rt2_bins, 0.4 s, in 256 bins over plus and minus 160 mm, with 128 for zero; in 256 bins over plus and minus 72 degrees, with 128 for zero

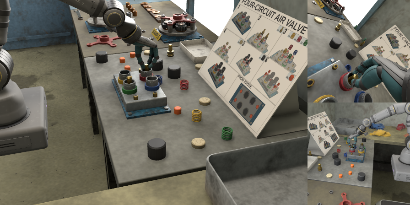R 520 33 89, 0 0 -100, 99 17 0, 9, tips 11 26 104, 20 47 105, 6 47 104. Base. Camera 260 -1034 562, 22 84 -49, 96 -27 -2

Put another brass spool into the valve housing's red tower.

0 128 128 130 128 128 130 221 126 116 131 130 134 129 128 132 129 128 128 128
